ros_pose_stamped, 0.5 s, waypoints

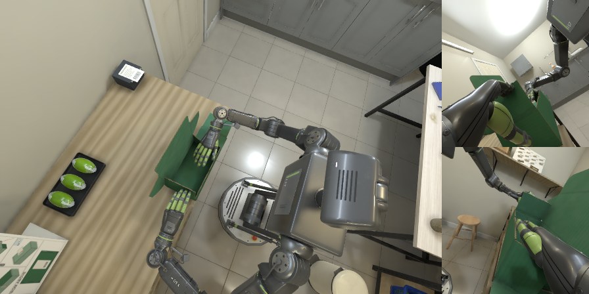R 424 -91 876, -21 47 -86, 17 88 44, 29, tips 53 104 75, 27 143 97, 4 153 102, -18 144 98, -40 123 85. L 436 173 975, 4 -81 -59, -2 59 -81, 96, tips 15 12 123, 21 -110 123, 5 -106 125, -13 -107 121, -28 -104 102. Base. Camera 348 190 1885, 5 -32 -94, -92 -39 9
right_pose: {position: {x: 0.4240, y: -0.0911, z: 0.8758}, orientation: {x: -0.056, y: -0.962, z: -0.236, w: 0.125}}
right_gripper: {position: 0.0291}
right_thumb: {thumb_x: 0.0530, thumb_y: 0.1041, thumb_z: 0.0746}
right_index: {index_x: 0.0267, index_y: 0.1432, index_z: 0.0971}
right_middle: {middle_x: 0.0044, middle_y: 0.1532, middle_z: 0.1020}
right_ring: {ring_x: -0.0179, ring_y: 0.1444, ring_z: 0.0976}
right_little: {little_x: -0.0397, little_y: 0.1225, little_z: 0.0851}
left_pose: {position: {x: 0.4361, y: 0.1726, z: 0.9745}, orientation: {x: -0.018, y: 0.891, z: -0.454, w: 0.014}}
left_gripper: {position: 0.0960}
left_thumb: {thumb_x: 0.0152, thumb_y: 0.0117, thumb_z: 0.1228}
left_index: {index_x: 0.0215, index_y: -0.1099, index_z: 0.1226}
left_middle: {middle_x: 0.0045, middle_y: -0.1060, middle_z: 0.1251}
left_ring: {ring_x: -0.0126, ring_y: -0.1068, ring_z: 0.1215}
left_little: {little_x: -0.0281, little_y: -0.1041, little_z: 0.1024}
base: {forward: 0.0000, left: 0.0000, turn_left: 0.000}

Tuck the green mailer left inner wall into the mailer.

right_pose: {position: {x: 0.4220, y: -0.0922, z: 0.8668}, orientation: {x: -0.061, y: -0.959, z: -0.239, w: 0.142}}
right_gripper: {position: 0.0292}
right_thumb: {thumb_x: 0.0537, thumb_y: 0.1043, thumb_z: 0.0745}
right_index: {index_x: 0.0267, index_y: 0.1436, index_z: 0.0958}
right_middle: {middle_x: 0.0051, middle_y: 0.1539, middle_z: 0.1014}
right_ring: {ring_x: -0.0174, ring_y: 0.1449, ring_z: 0.0976}
right_little: {little_x: -0.0400, little_y: 0.1228, little_z: 0.0854}
left_pose: {position: {x: 0.4437, y: 0.1121, z: 0.9404}, orientation: {x: -0.018, y: 0.929, z: -0.369, w: 0.012}}
left_thumb: {thumb_x: 0.0153, thumb_y: 0.0119, thumb_z: 0.1228}
left_index: {index_x: 0.0214, index_y: -0.1064, index_z: 0.1241}
left_middle: {middle_x: 0.0040, middle_y: -0.1063, middle_z: 0.1251}
left_ring: {ring_x: -0.0126, ring_y: -0.1068, ring_z: 0.1213}
left_little: {little_x: -0.0276, little_y: -0.1049, little_z: 0.1017}
base: {forward: 0.0000, left: 0.0001, turn_left: 0.000}
